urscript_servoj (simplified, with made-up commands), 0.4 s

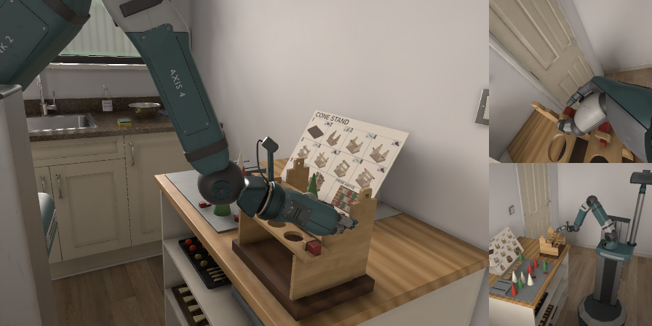R joints 105 34 124 -45 87, -62 -595 192, 40 -85 -34, -92 -35 -20, 20, tips 15 22 124, 17 71 125, 6 45 63. Torso joints 722. Base. Camera -541 -217 473, 89 -35 -31, -35 -94 4
servoj([1.8304, 0.5868, 2.1725, -0.7900, 1.5193])
rq_move(201)
set_thumb([0.015, 0.022, 0.124])
set_index([0.017, 0.071, 0.125])
set_middle([0.006, 0.045, 0.063])
set_torso([0.722])
set_base([0.000, 0.000, 0.0000])

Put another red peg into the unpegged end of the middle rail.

servoj([1.7731, 0.4173, 2.2111, -0.5264, 1.3990])
rq_move(175)
set_thumb([0.015, 0.016, 0.124])
set_index([0.015, 0.078, 0.126])
set_middle([0.006, 0.044, 0.073])
set_base([0.000, 0.000, -0.0003])
